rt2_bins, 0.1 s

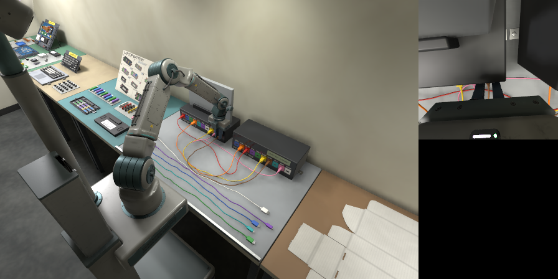R 613 67 54, -2 0 -100, -2 -100 0, 15. Base. Camera -180 -532 890, 58 49 -66, 64 -77 -1

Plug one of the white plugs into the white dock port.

0 127 128 129 128 128 130 200 128 128 128
